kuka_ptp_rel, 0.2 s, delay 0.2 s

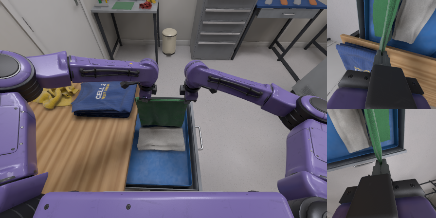R joints 83 38 94 102 -72 -104 8, 526 -117 957, 17 0 -98, 98 -3 17, 6. L joints 112 22 60 95 -59 -87 3, 531 91 964, 18 16 -97, -98 4 -17, 5. Torso joints 777. Base. Head 0 56. Camera 121 0 1481, 56 0 -83, 0 -100 0

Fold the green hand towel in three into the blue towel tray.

R: PTP_REL {A1 -0.12, A2 0.15, A3 -0.37, A4 0.48, A5 -0.43, A6 0.41, A7 0.24}
R: GRIP(6.3)
L: PTP_REL {A1 -0.05, A2 0.17, A3 -0.31, A4 0.66, A5 -0.51, A6 0.46, A7 0.36}
L: GRIP(0.0)
